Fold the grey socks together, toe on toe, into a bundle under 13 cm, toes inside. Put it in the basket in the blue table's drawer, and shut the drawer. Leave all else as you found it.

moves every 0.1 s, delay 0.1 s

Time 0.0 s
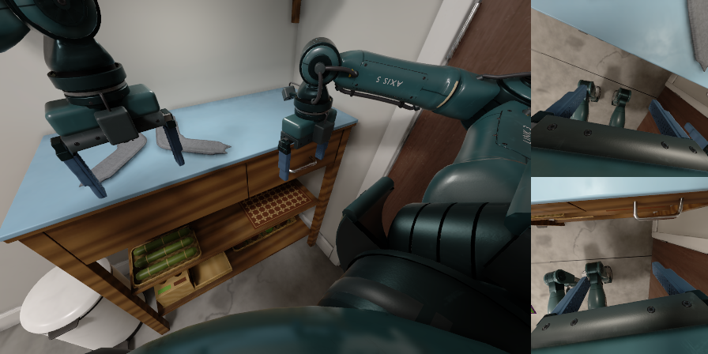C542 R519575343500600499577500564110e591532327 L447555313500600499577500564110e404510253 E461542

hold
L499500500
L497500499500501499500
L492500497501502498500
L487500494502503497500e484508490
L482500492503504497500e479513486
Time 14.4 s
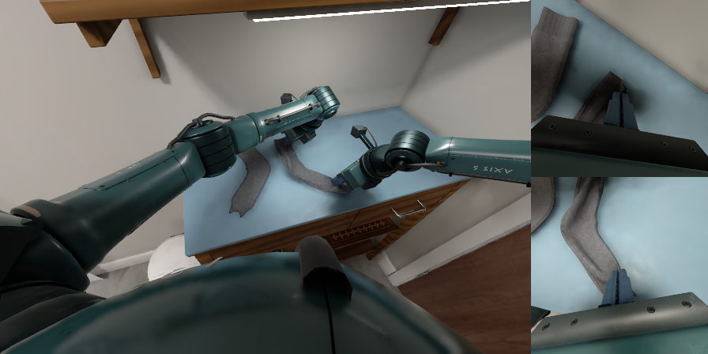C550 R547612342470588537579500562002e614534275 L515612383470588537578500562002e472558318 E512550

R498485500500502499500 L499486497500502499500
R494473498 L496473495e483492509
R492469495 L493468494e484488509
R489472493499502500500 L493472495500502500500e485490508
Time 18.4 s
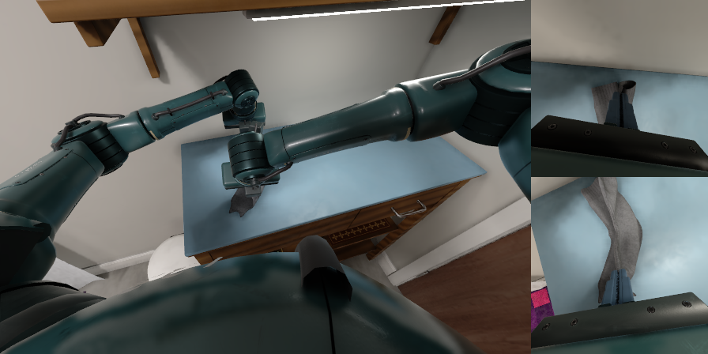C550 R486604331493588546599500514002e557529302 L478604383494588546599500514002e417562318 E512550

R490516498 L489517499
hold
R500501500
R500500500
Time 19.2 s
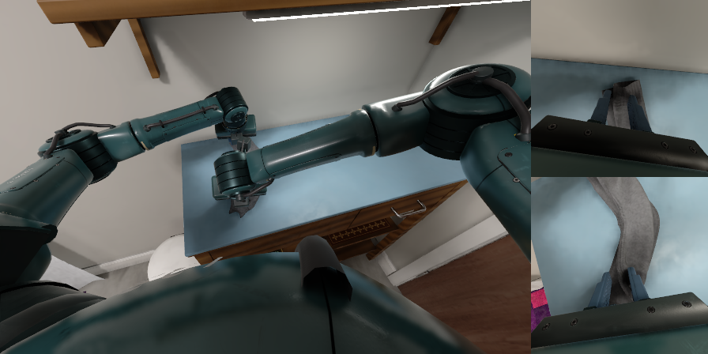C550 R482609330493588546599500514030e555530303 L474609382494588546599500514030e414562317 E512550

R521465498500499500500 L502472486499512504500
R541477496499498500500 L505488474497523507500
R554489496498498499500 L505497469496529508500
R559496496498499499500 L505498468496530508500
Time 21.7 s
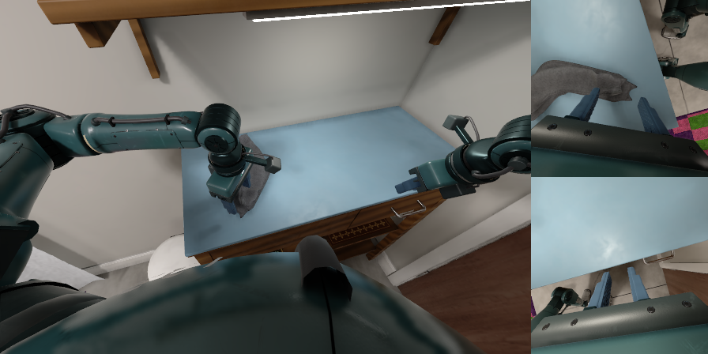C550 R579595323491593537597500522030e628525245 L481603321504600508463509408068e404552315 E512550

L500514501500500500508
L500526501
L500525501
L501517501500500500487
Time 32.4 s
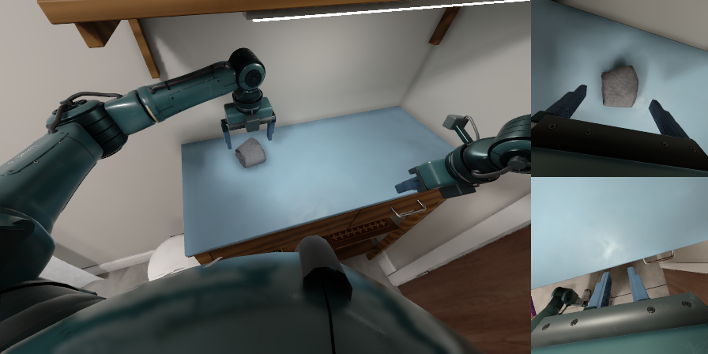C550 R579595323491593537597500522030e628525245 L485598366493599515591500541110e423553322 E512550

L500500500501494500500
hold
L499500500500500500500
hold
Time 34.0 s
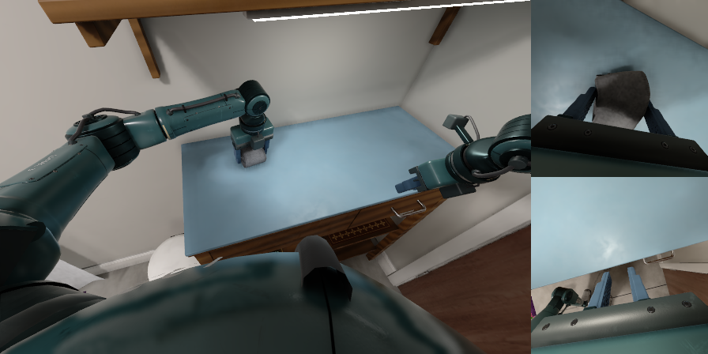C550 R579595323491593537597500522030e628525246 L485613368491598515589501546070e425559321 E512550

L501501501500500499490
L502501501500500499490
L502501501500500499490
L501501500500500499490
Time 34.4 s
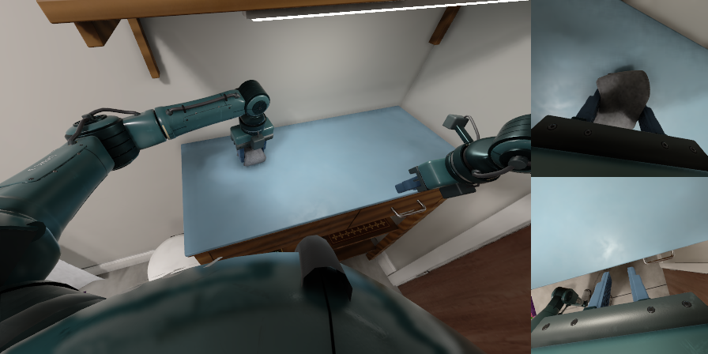C550 R579595323491593537597500522030e628525246 L485613368492599515589500546047e425559321 E512550

L501501500501500499490
L500501500501500500490
L501501501500500500490
L501501501500500500490
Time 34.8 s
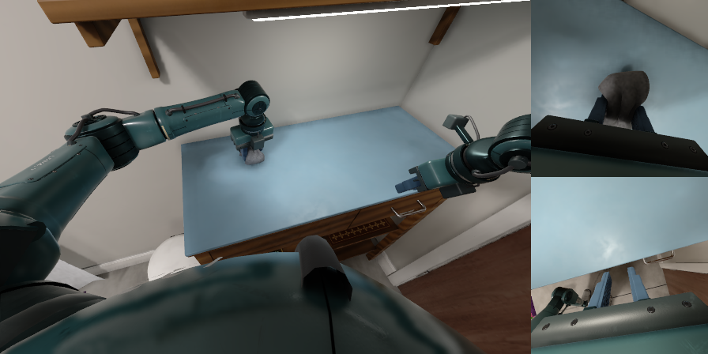C550 R579595323491593537597500522030e628525246 L486613368492598515589500546032e425559321 E512550

L500501500500500499490
L499501500500500500490
L499501500500500500490
L500501500500500500491
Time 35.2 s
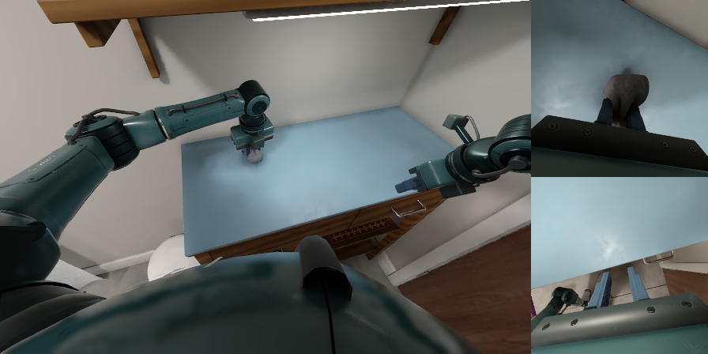C550 R579595323491593537597500522030e628525245 L486613368492598516589500546017e425559321 E512550

L500502500500500500492
L500502500500500500493
L499499500500500500493
L499487500500500500493
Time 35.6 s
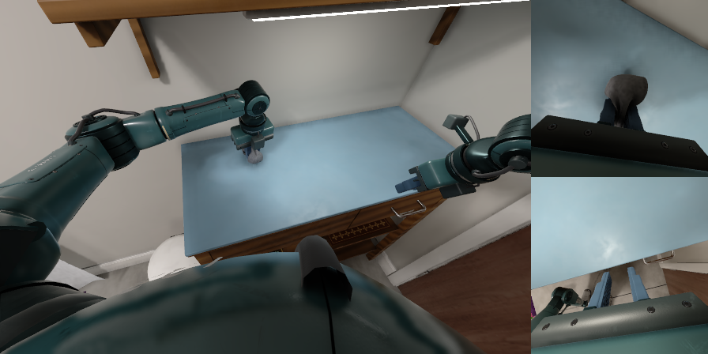C550 R579595323491593537597500522030e628525245 L486613368492598516589499546013e425559321 E512550

L500473500
L500466500
L500467500
L500474500
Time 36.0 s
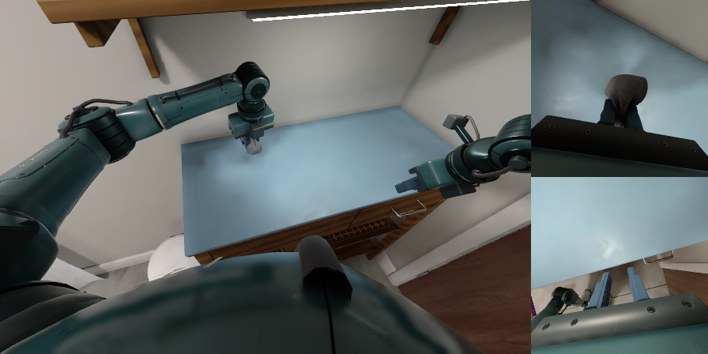C550 R579595323491593537597500522030e628525245 L486600368492598516589499546013e425554322 E512550

L500481500
L500490500
L500497500
hold
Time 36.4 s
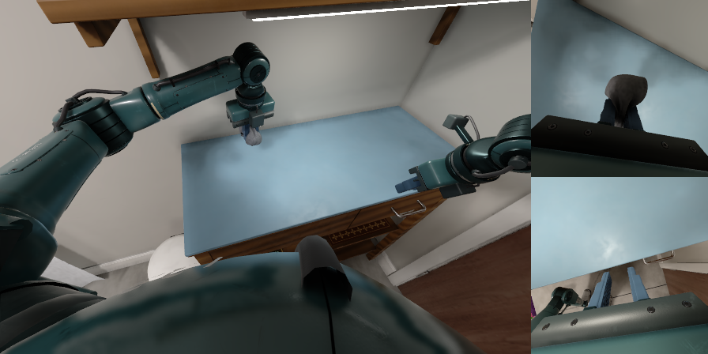C550 R579595323491593537597500522030e628525245 L486595368492598516589499546013e425552323 E512550

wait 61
B500498497
B499492491
B499486482
B498480474
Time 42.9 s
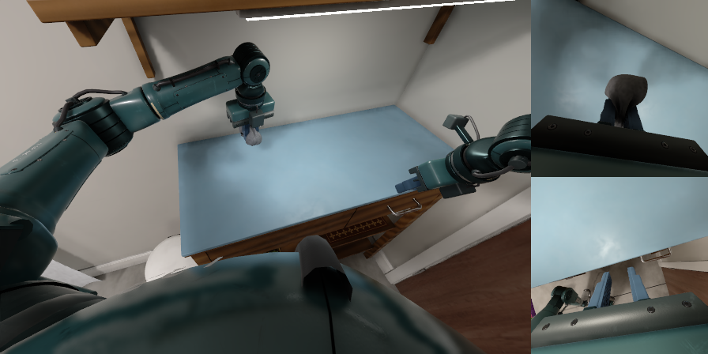C550 R580595323492593537597500522030e629525245 L486595368493598516589499546013e425552323 E512550

B498474467
B497470462
B497468458
B497467457
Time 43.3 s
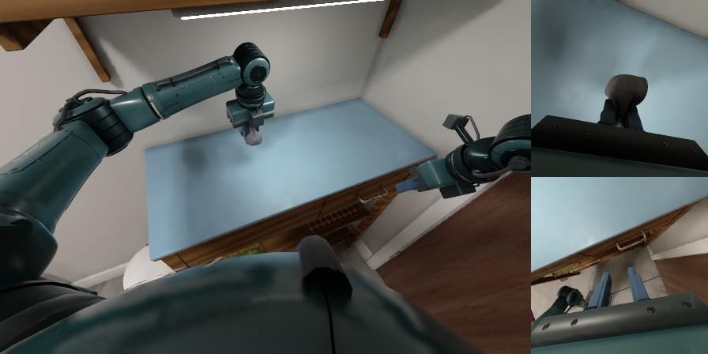C550 R579595323491593537597500522030e628525245 L486595368492598516589500546013e425552323 E512550

B497467457
B496468459
L500500500500501500500 B497470462
B498474467
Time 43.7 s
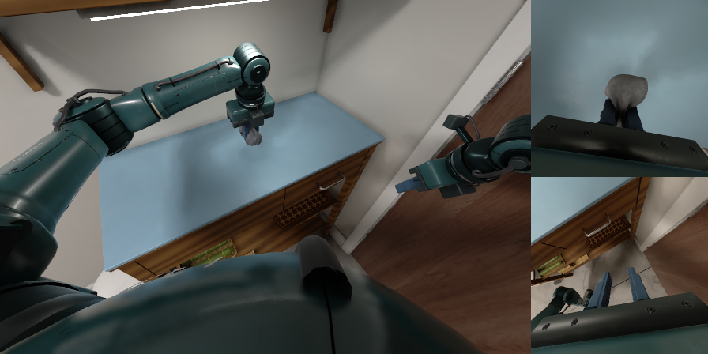C550 R579595323491593537597500522030e628525246 L485595368492598516589500546013e425552323 E512550

B498480473
L499500500 B498486481
B499492490
hold
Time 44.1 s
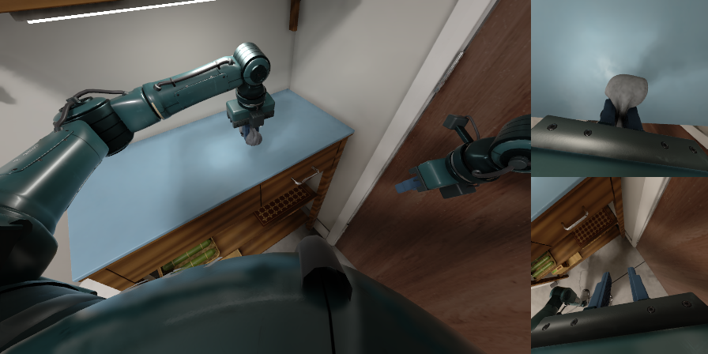C550 R579595323491593537597500522030e628525246 L485595368492598516589500546013e425552323 E512550

hold
hold
hold
hold
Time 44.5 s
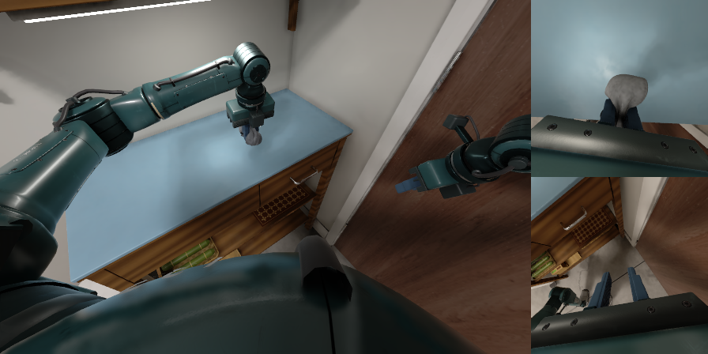C550 R579595323491593537597500522030e628525245 L486595368492598516589500546013e425552323 E512550

hold
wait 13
R485515511500508511512
R470530522501516521500
R465536527501518524500
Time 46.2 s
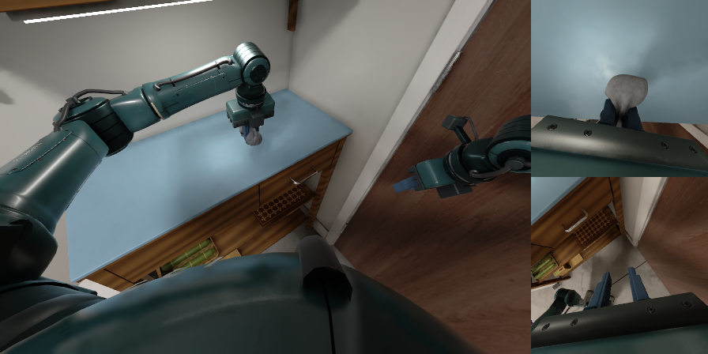C550 R575599326484591538598511514037e627528251 L486595368492598516589500546013e425552323 E512550

R465534527501519525500
R466533527502519526500
R466534527502519526500
R466533527502519525500
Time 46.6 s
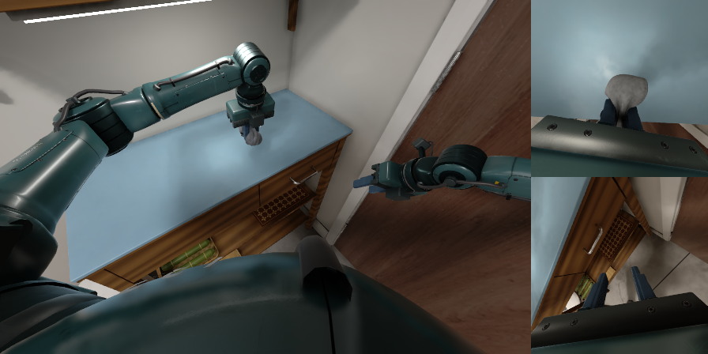C550 R560614338464581547588546488042e623539262 L486595368492598516589500546013e425552323 E512550

R466532527501519525500
R466532528501519526500
R468530528502519526500
R475524525502519525500
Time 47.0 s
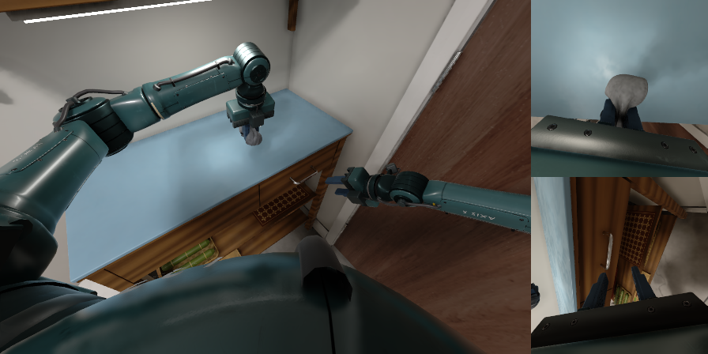C550 R545628350452564560558574467042e614563266 L486595368492598516589500546013e425552323 E512550

R485515521501518523500
R494507512501512515500
hold
hold
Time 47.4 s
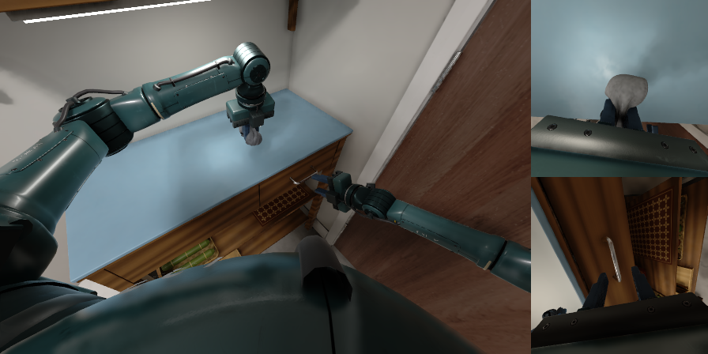C550 R539634357450550571529587459042e608579262 L486595368492598516589500546013e425552323 E512550

hold
hold
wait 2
R499501501
hold
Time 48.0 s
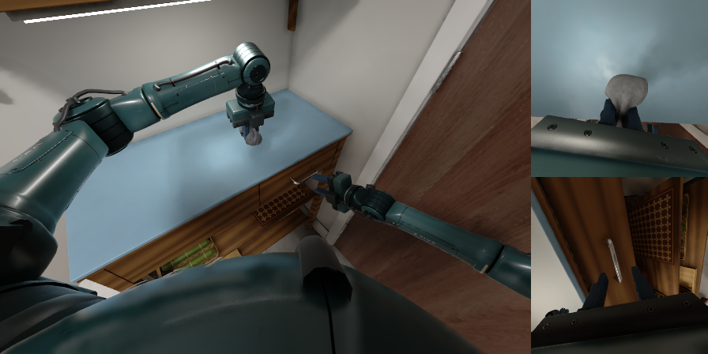C550 R539634357450550571529587459042e607580262 L486595368492598516589500546013e425552323 E512550

hold
hold
R490508513
R480515525
R479514525
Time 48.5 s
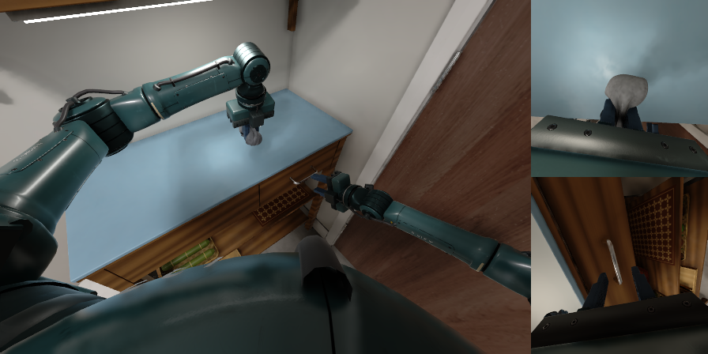C550 R536637361450550571529587459042e602581268 L486595368492598516589500546013e425552323 E512550

R486510518500500500460
R493506509500500500460
R498501503500500500462
hold
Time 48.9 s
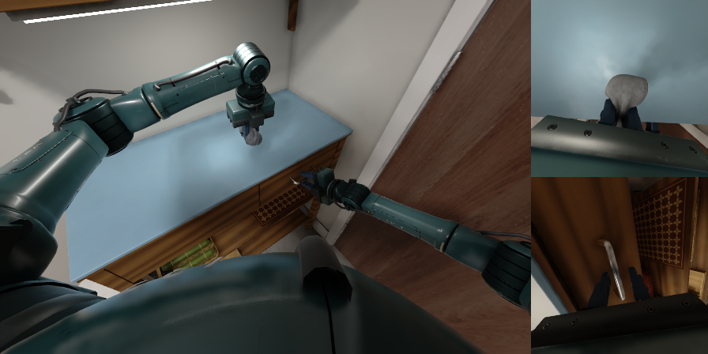C550 R531641367450550571529587459024e596581273 L486595368492598516589500546013e425552323 E512550

R500500500
hold
hold
hold
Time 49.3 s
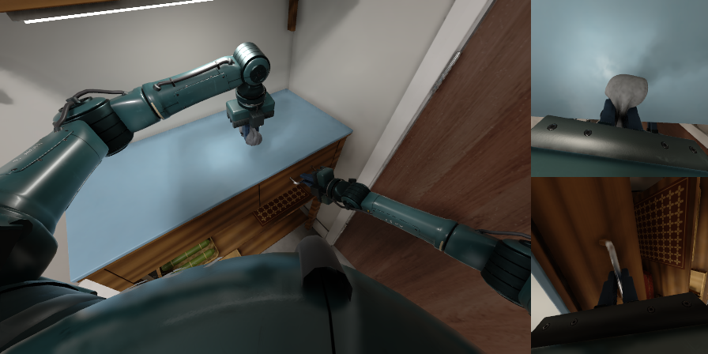C550 R531640368450549571529587460009e597581273 L486595368492598516589500546013e425552323 E512550

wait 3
R505502493
R511501484 L503500499500503500500
R521501470 L522499492501514500500
R528501460 L542499485501525500500
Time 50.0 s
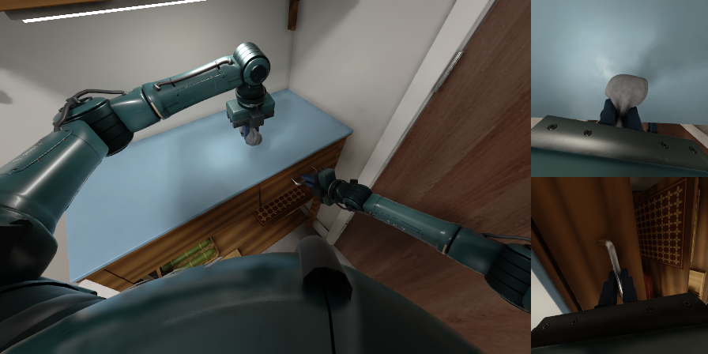C550 R534640364450549571529587460009e601582266 L487595367493599516591500542013e427552323 E512550

R531501456 L551499482501531500500
R531502455 L552500481501532500500
R531502455 L551501481501532500500
R532502455 L551504481501532500500e531498501
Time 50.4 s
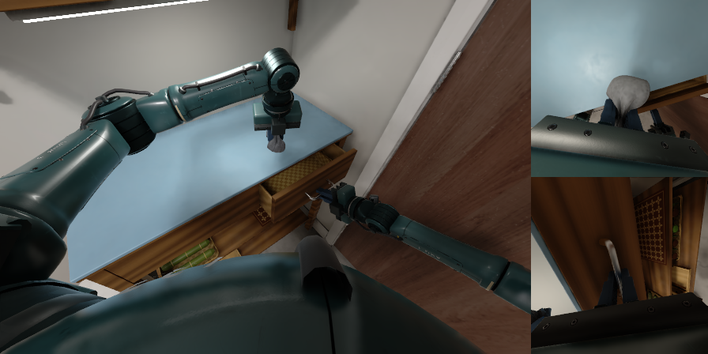C550 R546640347450549571529587460009e613581249 L509595360501598518600499498012e440552325 E512550

R532502455 L550507482501532499500e531498500
R532502455 L550510482501532499500e532502497
R532503455499501500500 L550512481501532500500e535502495
R531503456 L548513481502532500500
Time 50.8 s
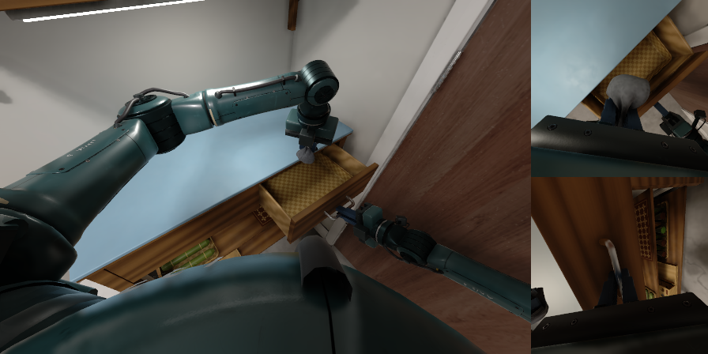C550 R558639329450549571529587460009e621575233 L531599352510598517588499452012e455552324 E512550

R526503464 L539510485502532499500
R519503473 L528507489501530500500
R512503484 L514503495500518500500
hold
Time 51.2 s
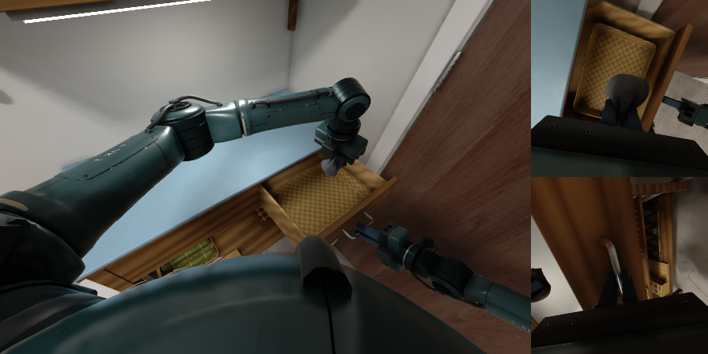C550 R566639317450549571528587461009e625569225 L546603346516598512559500419012e464553321 E512550

R504503495 L500500500
hold
hold
L500500499500501500500
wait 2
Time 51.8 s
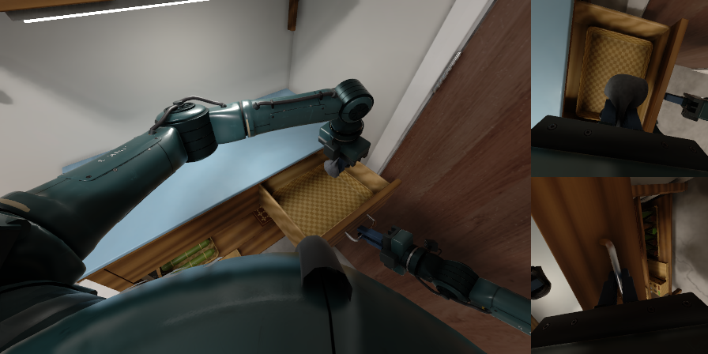C550 R567639316450549572529587460009e625569225 L546603346517598512557500418012e464553321 E512550

L500499500
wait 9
L500523501
L499547503
L498556503
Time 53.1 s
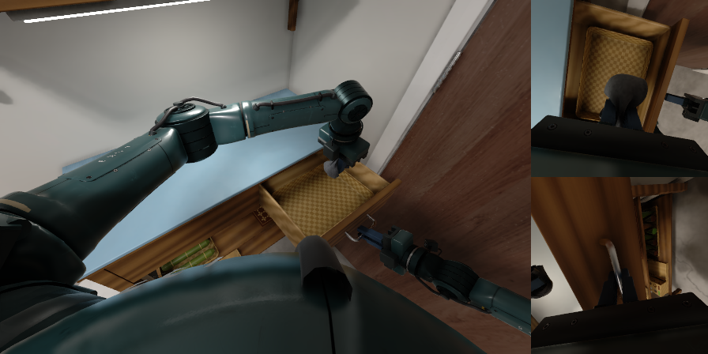C550 R567639317450549572529587460009e625569225 L546610346517598511557500418012e464558320 E512550

L499555501e503522491
L500554500
L500553500
L500546500
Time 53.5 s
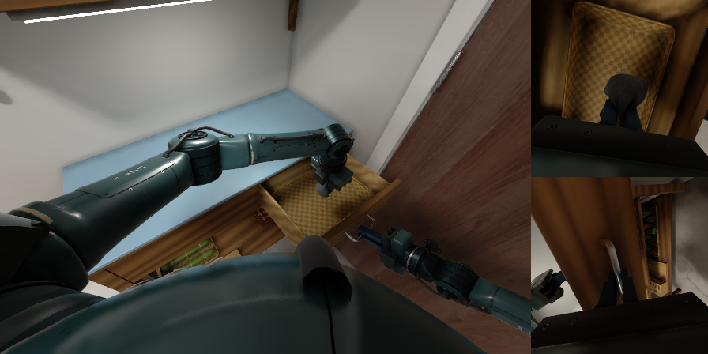C550 R567639316450549572529587460009e625569225 L546634347517598511557500418012e467568315 E512550

L500538500
L500528500
L500520500501500500540
L501510500501500500540
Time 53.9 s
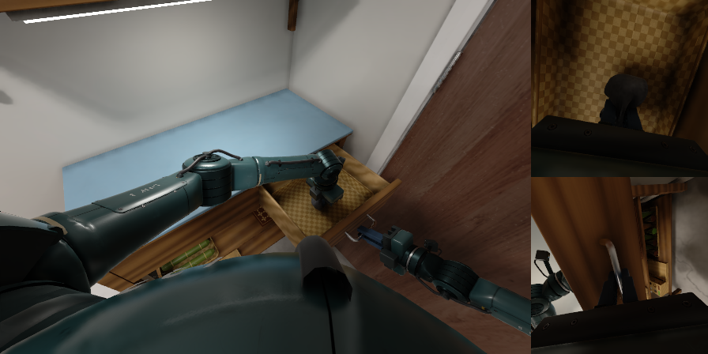C550 R567639316450549572529587460009e625569225 L545650347517598512557500418013e471574310 E512550

L500503500500500500540
L500500500500500500540
L500500500500500500540
L500500500500500500540
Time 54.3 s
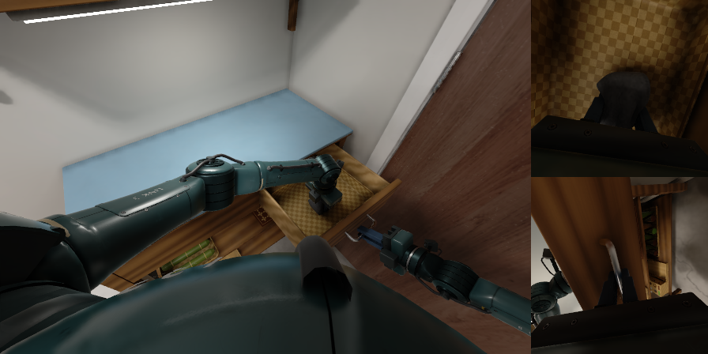C550 R567639316450549572529587460009e625569225 L546651347517598512557500418051e472574310 E512550

L500500500500500500532
hold
hold
hold
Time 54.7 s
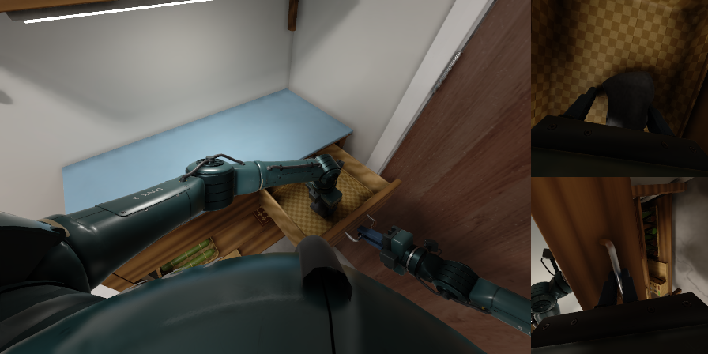C550 R567639316450549572529587460009e625569225 L546651347517598512557500418087e471574310 E512550

L500497500
L500479500
L500458500e487482516
L501449500e487477517
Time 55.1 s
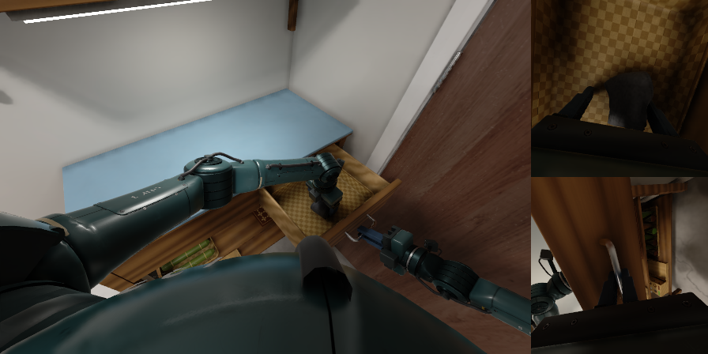C550 R567639316450549572528587460009e625569225 L546645347517598512557500418088e468570314 E512550

L500450499e490477515
L500450499
L498450498
L493452495
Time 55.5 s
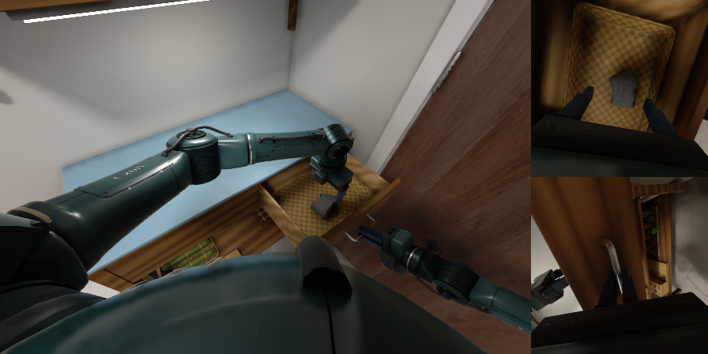C550 R567639316450549572528587460009e625569225 L545622347517598512557500418088e464561319 E512550

L487456491
L484468489
L486480489
L492492493
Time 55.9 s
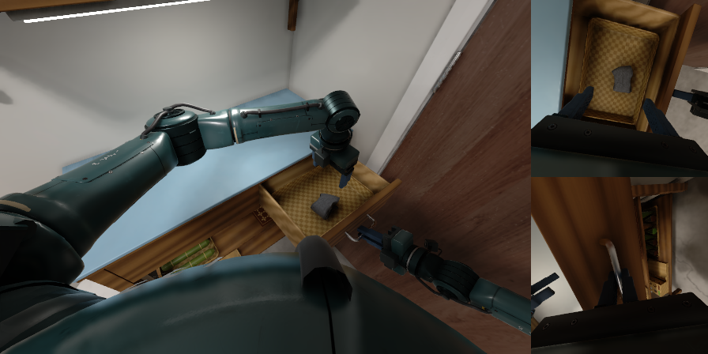C550 R567639316450549572528587461009e625569225 L540606343517598512557500418088e456556323 E512550

hold
L500500500
hold
hold
R491503513 L482495487e480499503
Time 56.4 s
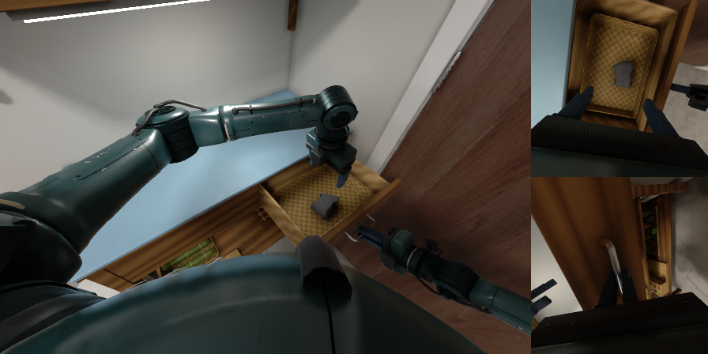C550 R567639316450549572529587460009e625569225 L538604342517598512557500418088e455556323 E512550

R479503531 L464490474e461497505
R470503544 L455490470
R468502546 L454491470
R469502545 L455490469
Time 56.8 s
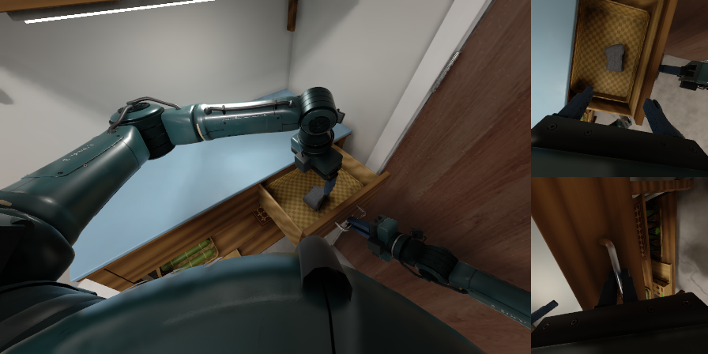C550 R558639329450549571529587460009e620577237 L523600332518598513557500418088e437555324 E512550

R469502545 L457490470
R469502545 L465492476
R469501545e472513540 L475495483
R469501545e470509541 L486498491
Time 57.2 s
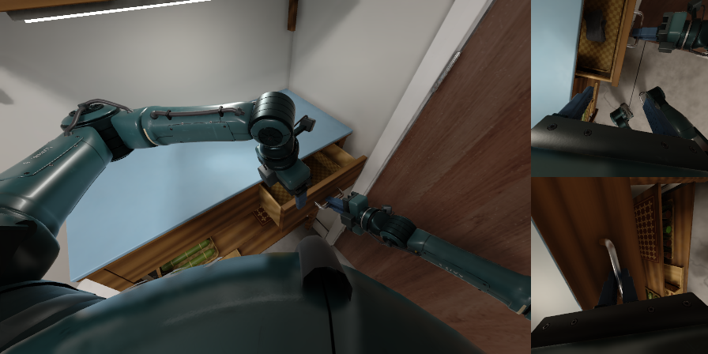C550 R545640347450550571529587460009e610583254 L507596320518598513557500418088e423554322 E512550

R470501544e469504541
R473501539e471500537
R478501533500500500500e475498531
R483500525
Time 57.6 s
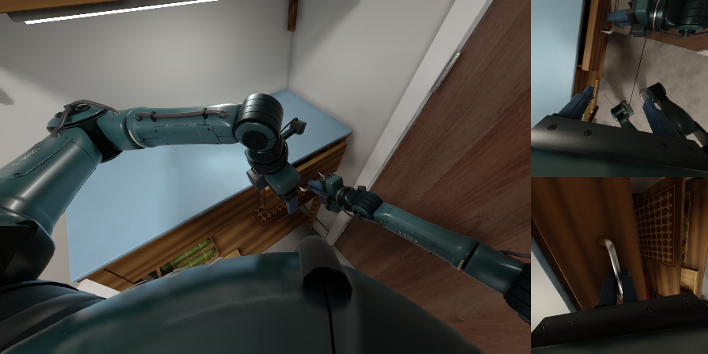C550 R534640363450550571529587459009e598583269 L505596319517598512557500418088e422555322 E512550

R487500519500500500536
R492500512
L500500500
hold
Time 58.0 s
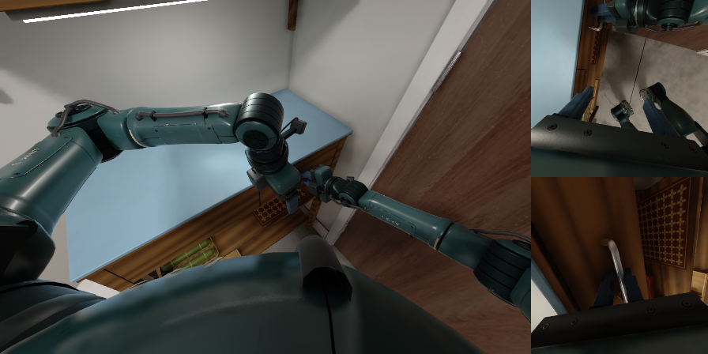C550 R530641369450550571529586459027e595582273 L505595318517598512557500418088e422554322 E512550

R498495504
hold
R498489505
R504483495
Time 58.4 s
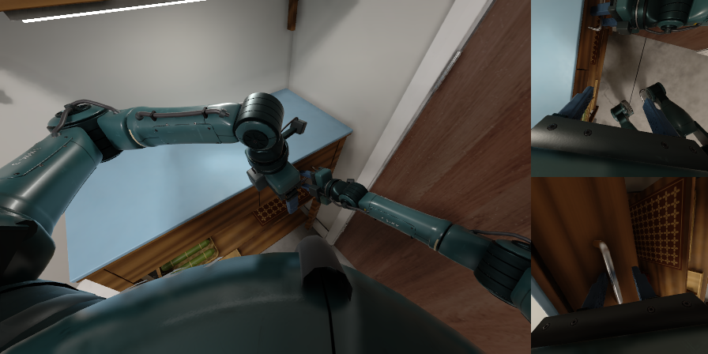C550 R530642368451552570530586458043e595582273 L505595318517598512557500418088e422554322 E512550

R511477484
R518482475
R518482475
R514486479
